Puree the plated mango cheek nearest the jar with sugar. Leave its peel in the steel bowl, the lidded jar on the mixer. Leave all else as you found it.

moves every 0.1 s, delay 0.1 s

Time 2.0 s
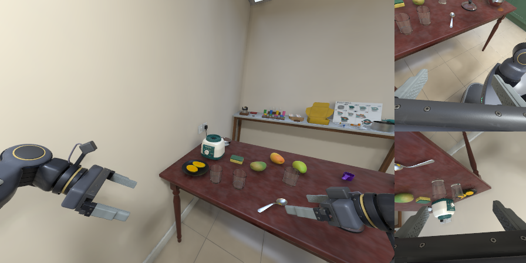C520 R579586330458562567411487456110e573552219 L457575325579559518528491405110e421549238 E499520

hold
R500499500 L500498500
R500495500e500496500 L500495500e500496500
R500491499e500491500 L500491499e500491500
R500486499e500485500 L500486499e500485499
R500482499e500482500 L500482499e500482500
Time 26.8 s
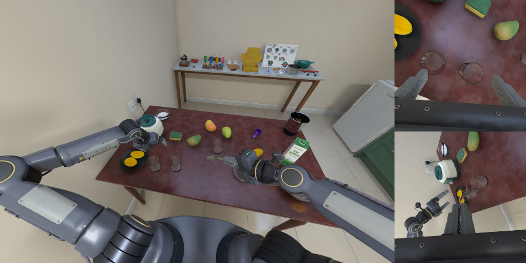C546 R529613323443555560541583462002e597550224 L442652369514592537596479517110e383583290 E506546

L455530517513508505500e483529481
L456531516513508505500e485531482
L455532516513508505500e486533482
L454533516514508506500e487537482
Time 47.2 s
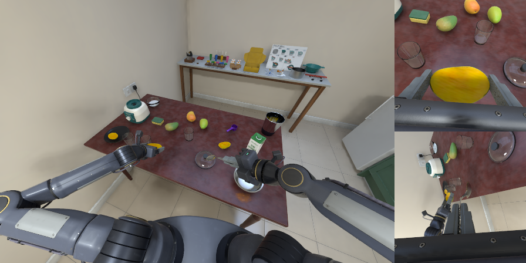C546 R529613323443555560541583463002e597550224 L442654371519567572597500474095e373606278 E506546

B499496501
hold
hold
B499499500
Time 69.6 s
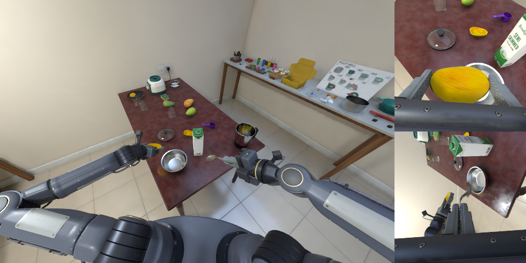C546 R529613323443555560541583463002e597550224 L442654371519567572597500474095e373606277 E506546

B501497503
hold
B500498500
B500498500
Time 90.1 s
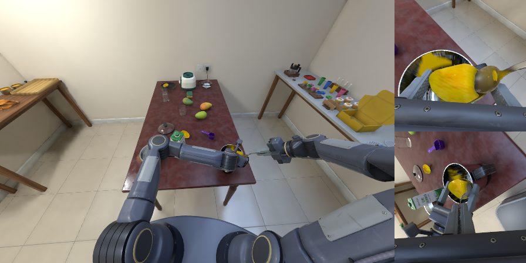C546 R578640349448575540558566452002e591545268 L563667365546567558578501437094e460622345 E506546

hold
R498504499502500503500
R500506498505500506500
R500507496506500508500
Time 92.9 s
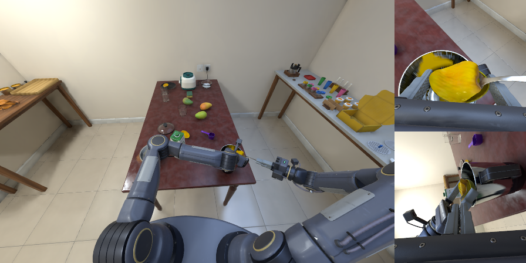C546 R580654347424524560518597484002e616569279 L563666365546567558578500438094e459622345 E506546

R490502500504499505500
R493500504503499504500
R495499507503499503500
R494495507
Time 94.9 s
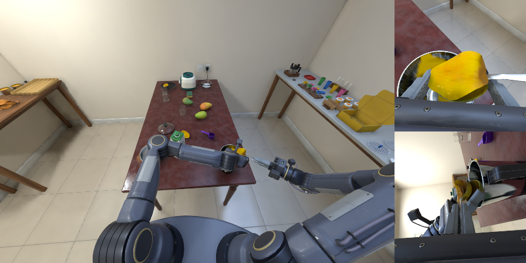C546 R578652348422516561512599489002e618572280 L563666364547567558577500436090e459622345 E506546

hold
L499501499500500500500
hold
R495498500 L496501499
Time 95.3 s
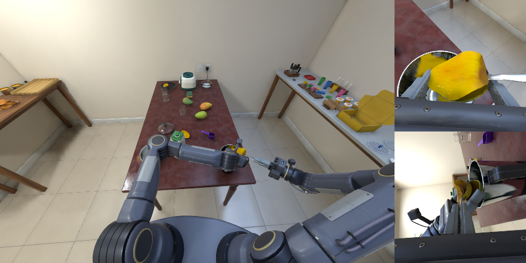C546 R578652348422516561512599489002e618572280 L563666364547567557577500437090e459622345 E506546

R490497501 L490499500
R482495502 L483497501
R476493504 L478496503
R479494504498500504500 L479496502497500503500e484495500
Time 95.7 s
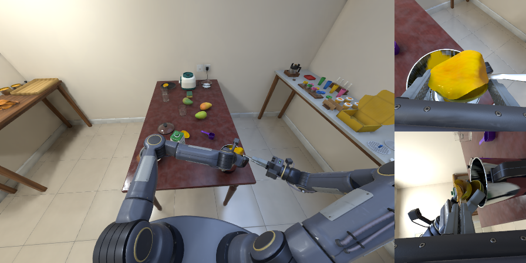C546 R573652349422516561512599489002e617571280 L559665364547567557577500437090e455621345 E506546

R489495505493500508500 L487498501492500507500e497491501
R499497505489500511500 L495499499487500510500e509489501
R503497506487500513500 L498499498485500511500
R503498506487500513500 L498500498485500512500
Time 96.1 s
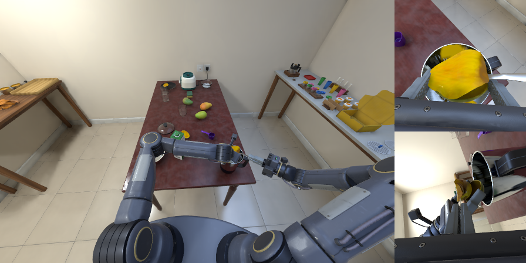C546 R570651351420515559500597475002e616571283 L554665365538580547577500437090e454617345 E506546

R503499506486500513500 L499501498485500512500
R503499505486500513500 L499499497485500511500
R503499505486501513500 L499499497485500511500
R503500505487501513500 L498499497485500512500
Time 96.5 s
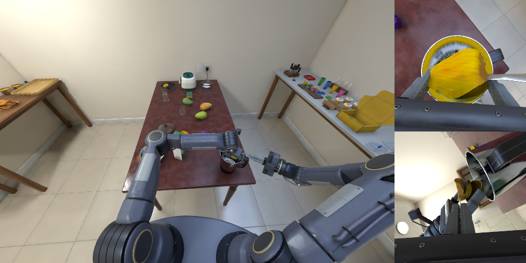C546 R572651353418514556486589458002e616573285 L554665365525592531577500437090e460614345 E506546

R503501505487501513500 L498499497485500512500
R503501505487500513500 L498499497485500512500
R503502505486501513500 L498500497486500512500
R502501505487501512500 L498499497487500511500
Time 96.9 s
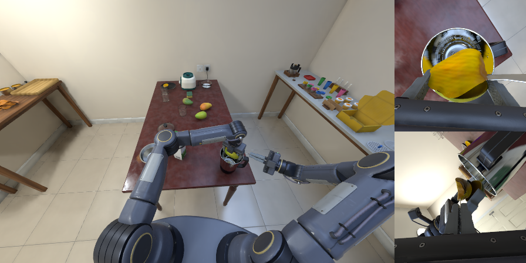C546 R574652356416511553472576441002e616576288 L553665364509599511577500437090e470612343 E506546

R502501504490501510500 L498499497489500508500
R501500502494501507500 L499499498493500505500
hold
L499500498499500501500
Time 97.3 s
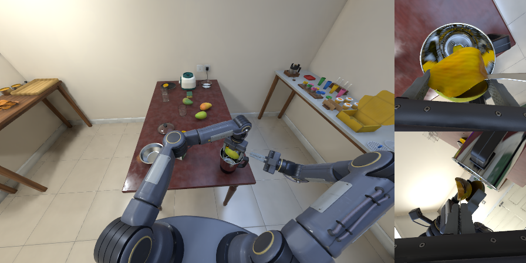C546 R575653357415508552464563431002e617579290 L553665364498600497577500437090e479612341 E506546

R498498500
hold
hold
hold
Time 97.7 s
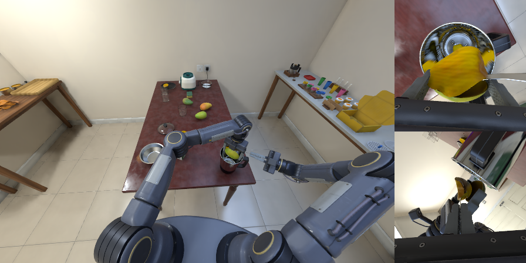C546 R575653357415508552464563431002e617579290 L553665364498600497577500436090e480612341 E506546

hold
hold
hold
hold
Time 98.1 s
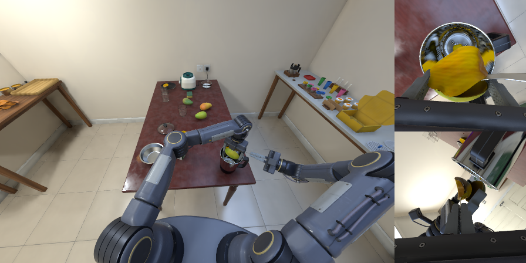C546 R575653357415508552464563431002e617579290 L553665364498600497577500436090e480612341 E506546

hold
hold
hold
hold
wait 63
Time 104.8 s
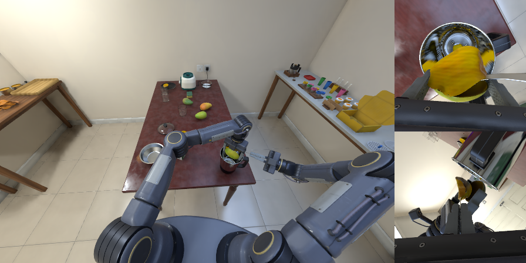C546 R575653357415508552464563431002e617579290 L553665364498600497577500436090e480612341 E506546

hold
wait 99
R500500500498500502500
R501501500495500505500
R502503500492499507500
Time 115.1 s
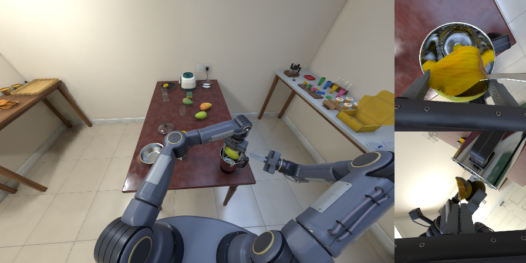C546 R575654357415508552463560429002e617580291 L553665364498600497577500436090e480612341 E506546

R502504499490498508500
R503504499488498509500
R504505499487498510500
R504505499487498509500
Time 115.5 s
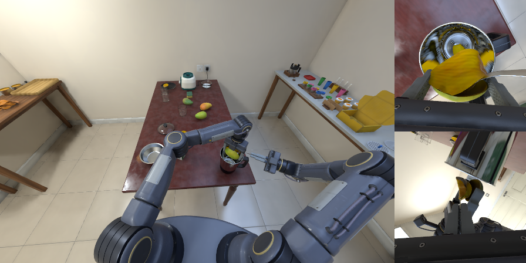C546 R576655357413506548460546421002e617582293 L553665363498600497577500437090e480612341 E506546

R504505499487497509500
R503504499488498509500
R504505499487498509500
R504505499487498509500
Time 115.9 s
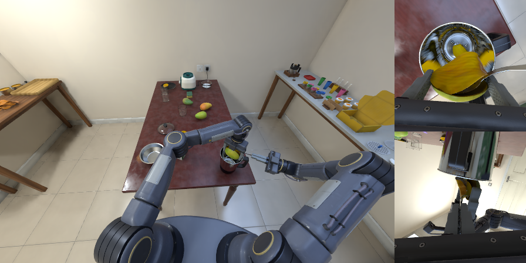C546 R578658357410502544458523412002e618588296 L553665363498600497577500437090e480612341 E506546

R503504499488498508500
R501500499493500505500
R498495500497503502500
R495494501500504500500
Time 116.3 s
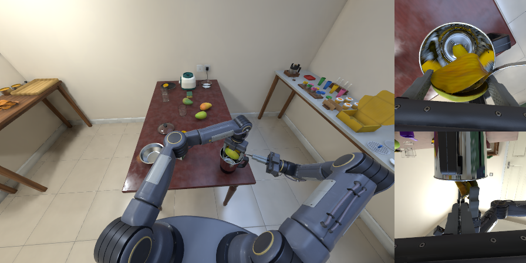C546 R579659357409499542459507409002e618591297 L553665363498600497577500437090e480612341 E506546

R493496503500504500500
R494498504501504500500
R494499505501504500500
R495501505500504500500
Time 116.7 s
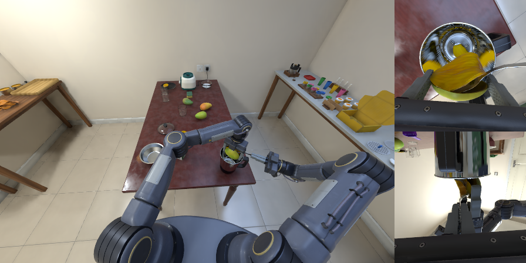C546 R578658358411499546454506411002e618589297 L553665364498600497577500437090e480612341 E506546

R495503505500503500500
R497505504500503500500
R499505503500503500500
R501503500
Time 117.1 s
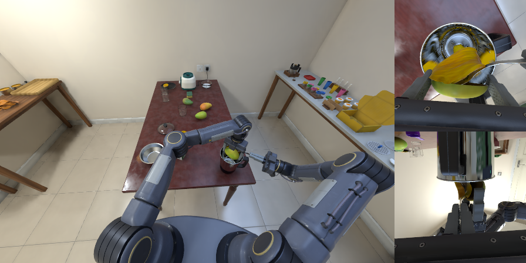C546 R576659360413499549451506413002e618590297 L553665364498600497577500437090e480612341 E506546

R502501499
hold
hold
hold
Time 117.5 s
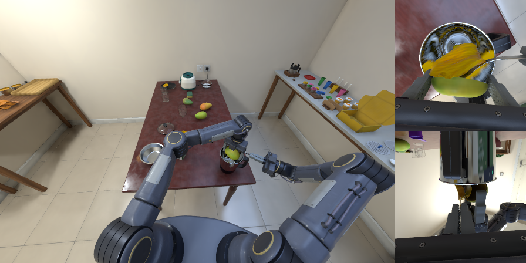C546 R577660360413499550450506413002e618591297 L553665364498600497577500437090e480612341 E506546

hold
R500499501500499500500 L499498499500500500506
R501499502500498500500
R502498503500496500500
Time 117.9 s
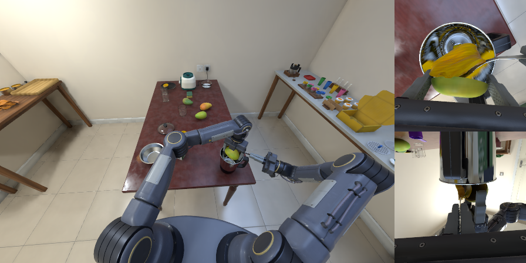C546 R577660360413499549451506413002e618591297 L553665364498600497577500437090e480612341 E506546

R502498503500495499500
R503497504500494499500
R503497505500494499500
R503498504500494500500
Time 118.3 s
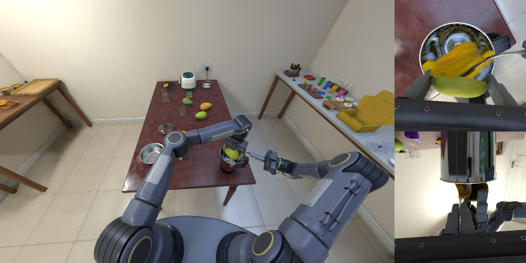C546 R579660362410500543457506410002e617592299 L553665364498600497577500437089e480612341 E506546

R503498504500494500500
R503497504500494500500
R503497504500494500500
R502497504500494500500
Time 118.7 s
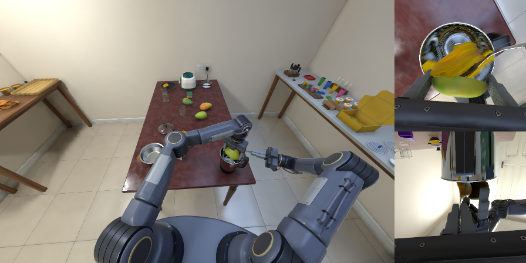C546 R581659364406500533467506406002e616596303 L553665363498600497577500437088e480612341 E506546

R503497504500494500500
R503497504500494500500
R503497504500494500500
R503497504500494500500
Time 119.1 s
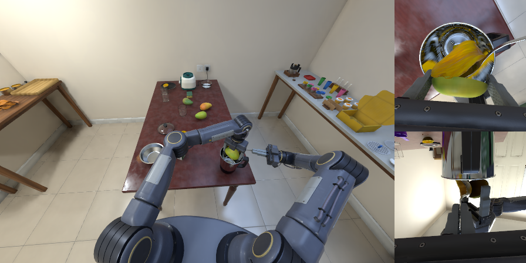C546 R582659366403500525475506403002e615599305 L553665363498600497577500437088e480612340 E506546

R503497503500494500500
R503495500
R503493498
R503491496
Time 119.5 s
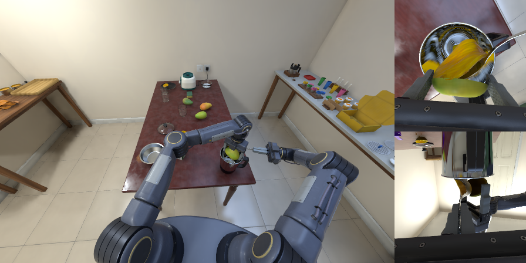C546 R583658367402501518482506402002e614603307 L553665363498600497577500436088e480612340 E506546

R503491495
R503492496
R502494497
hold
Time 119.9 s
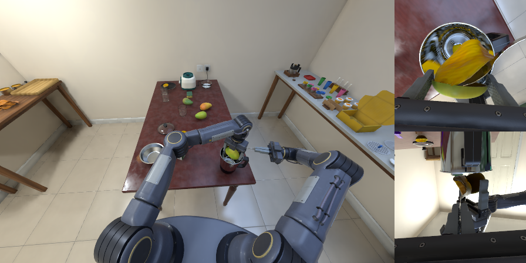C546 R585656366402501518482506402002e615600306 L553664363498600497577500436088e480612340 E506546

hold
R499498498
hold
hold
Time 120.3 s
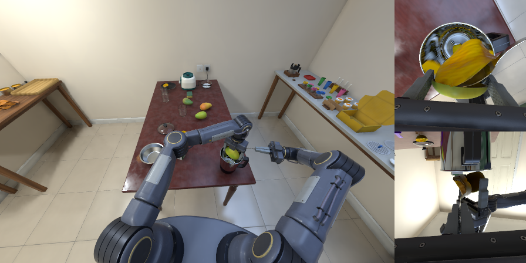C546 R585655366402502518482506402002e615600305 L553664363498600497577500436088e480612340 E506546

R498498499
R496497499500500501500
R494497499500501501500
R492497500500502501500
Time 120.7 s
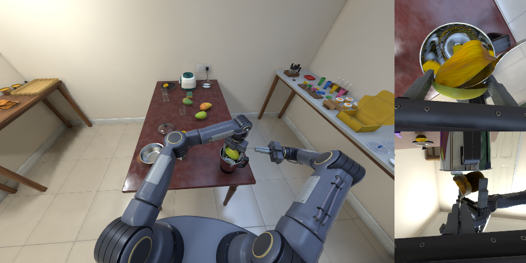C546 R585655366402502519482506402002e615599305 L553664363498600497577500437088e480612340 E506546

R492498500500502501500
R492498501500502501500
R493499500501504501500
R493500499501505501500
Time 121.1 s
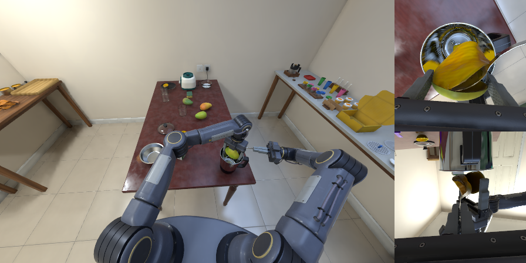C546 R582655366402502520480506402002e614597305 L553664364498600497577500437088e480612341 E506546

R494501498500505502500
R495501498500504502500
hold
hold
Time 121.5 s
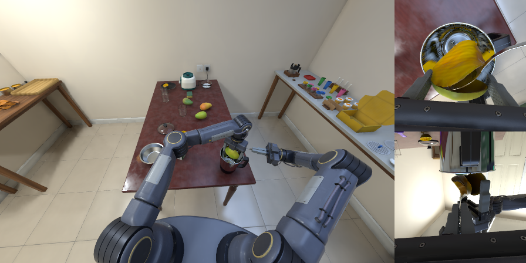C546 R580656366403500526474506404002e615596304 L553665364498600497577500437088e480612341 E506546

hold
R497499500500502500500
R496500499500503500500
R495501498500504501500
R495501497501504501500
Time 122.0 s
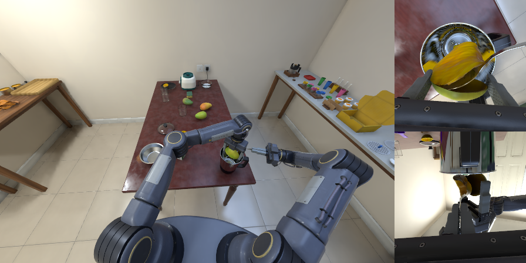C546 R580656365404501527473506404002e615595303 L553665364498600497577500437088e480612340 E506546

R495502497501505501500
R495502497500505501500
R495503497500506501500
R495503497500505500500
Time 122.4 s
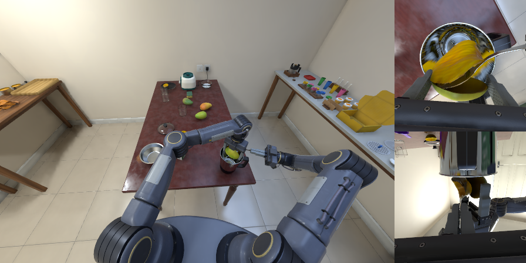C546 R578657364405500532468506406002e616594302 L553665364498600497577500437088e480612341 E506546

R496503497500505500500
R497503497500504500500
R498503497501503500500
R498503498501502500500
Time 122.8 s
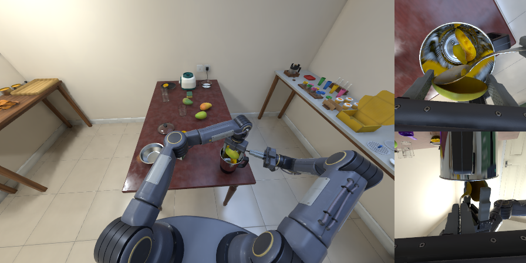C546 R577659364408500539461506408002e617593301 L553665363498600497577500437088e480612341 E506546

hold
hold
hold
hold
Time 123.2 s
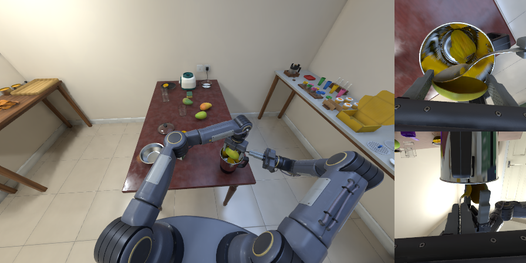C546 R577660363409499541460506409002e617593300 L553665363498600497577500437088e480612341 E506546

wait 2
R500499499
R505498502
R513497505
R526494506
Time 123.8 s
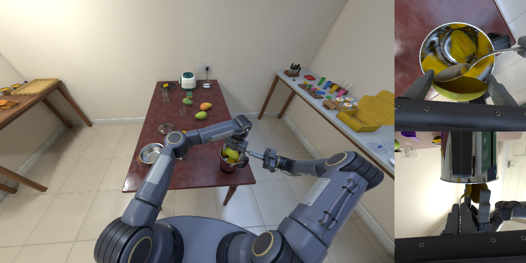C546 R578660364409499540460507409002e617594300 L553665363498600497577500437088e480612341 E506546

R536491503
R543486497
R544482493501500499500e506503492 L499498499
R533477494505499496500 L498492499
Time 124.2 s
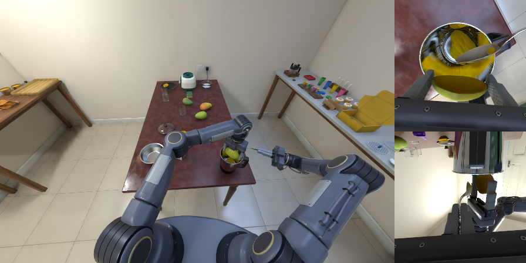C546 R594655365408499540460506409002e620596297 L553665363498600497577500437088e480612340 E506546

R518474497508497492500 L496485499
R505470500511496489500 L487481498500500499500
R497469501513495488500 L475485496500501498500
R493468502514495488500 L459493494500502496500e450504511
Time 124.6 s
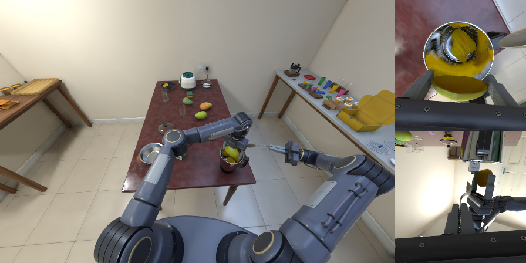C546 R601646364407505537464519409002e619591296 L551659363498600497577499436088e478609341 E506546

R493468503514494487500 L448500492499502495500e436510510
R494468503513494487500 L442504491498502494500e431512506
R494468503513495487500 L442504491498502494500e432511500
R495468503514495487500 L442505491498503494500e436511495
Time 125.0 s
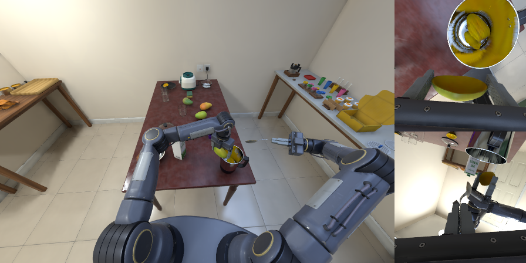C546 R600633365406515532477542412002e615581294 L533658361505600496575494435088e454611345 E506546

R495469503514495487500 L444505492498503495500e439512490
R495470503513495487500 L444506495499501495500e441511485
R494469503513495487500 L444506497500500495500e443512481
R495469502514494486500 L443508500501499496500e443511476
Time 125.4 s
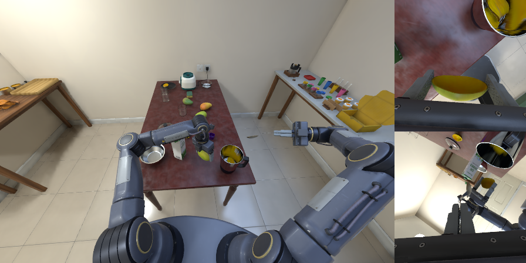C546 R598619367409529529495563422002e609569291 L507661358514599495572486432088e422617339 E506546

R495469503514494486500 L446509504502498497500e450511474
R496471503513495486500 L446512508503496497500e453511471
R495469504513495487500 L447511510504495497500e458511470
R495470503513495487500 L448512513505494498500e462509469
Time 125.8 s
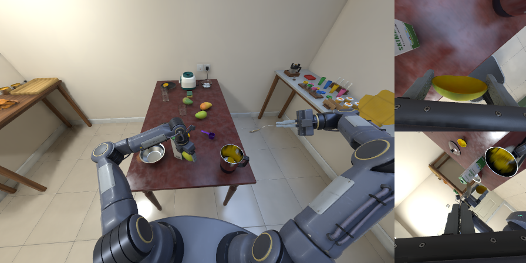C546 R596607369413541528515575436002e605562288 L485665361519598498574484435088e402621327 E506546

R496473503513495487500 L450514516506493499500e466509469
R496470503513495486500 L449515520507491499500e470508469
R496470503513495486500 L449516522508489500500e475510471
R496470504513495486500 L450517525508488500500e479511473
